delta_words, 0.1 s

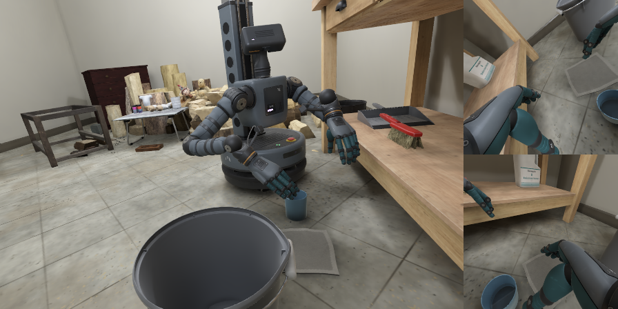R 130 387 752, 47 85 23, 50 -4 -86, 96, tips 15 -12 123, 21 104 125, 4 106 126, -13 107 122, -28 101 104. L 341 332 827, 3 100 0, -7 0 100, 96, tips 15 12 123, 21 -106 124, 4 -106 125, -13 -107 122, -28 -104 102. Camera 569, -4 32 95, 99 12 0

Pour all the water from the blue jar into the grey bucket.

R left 4 down 20 away 35 tipaway 5 cw 7 tipright 8t500500500i500501500m500500500r500500500l500502499 L right 0 tipaway 0
